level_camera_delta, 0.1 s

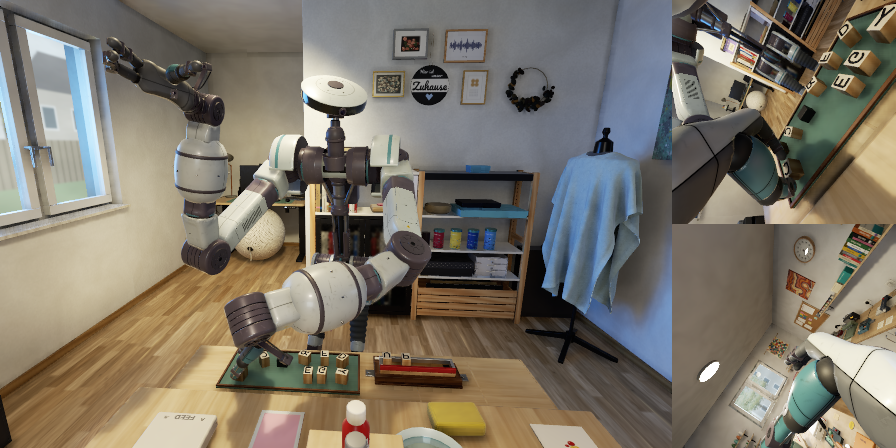R -353 -164 723, 47 -16 -87, -88 -12 -46, 119, tips 21 -14 152, 30 130 154, 6 130 155. L -226 519 729, -47 87 14, -18 6 -98, 19, tips 21 -30 153, 22 -85 155, 9 -54 92. Base. Camera 546, 0 22 97, 100 -1 0

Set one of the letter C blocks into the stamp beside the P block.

R500500500t500500500i500500500m500500500 L500505500500500500501t500500500i500500500m500500500 B500500500
